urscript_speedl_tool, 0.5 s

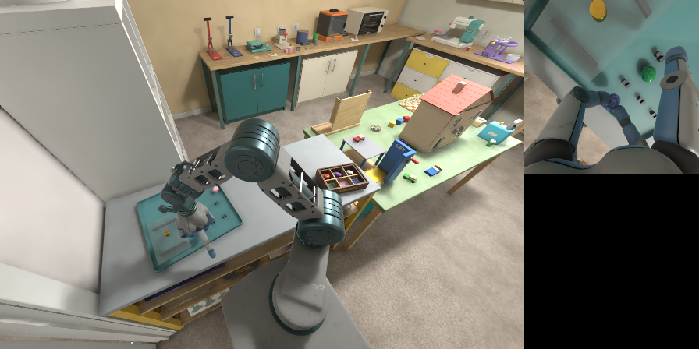R -237 703 332, 0 100 0, 81 0 59, 18, tips 0 -18 158, 113 0 147, 0 19 158, -111 0 148. Base. Head -25 49. Camera 1564, 0 75 66, 100 0 0

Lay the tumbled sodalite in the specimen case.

speedl(in_tool([0.010, 0.168, -0.105, -0.05, 0.36, 0.23]), a=5)
rq_move(251)
set_thumb([0.000, 0.000, 0.000])
set_index([-0.010, 0.000, 0.006])
set_middle([0.000, 0.000, 0.000])
set_ring([0.004, 0.000, 0.002])
set_base([0.000, 0.000, 0.000])
set_head([0.00, 0.00])
